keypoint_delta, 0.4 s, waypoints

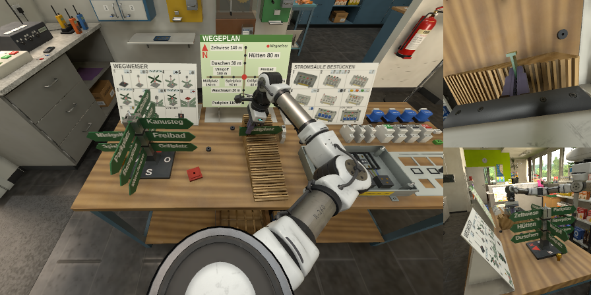R 115 525 544, -21 98 -2, -6 1 100, 3. Base. Camera 1463, 0 76 65, 100 0 0

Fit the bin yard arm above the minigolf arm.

R489400499517501488502500475 B500500500
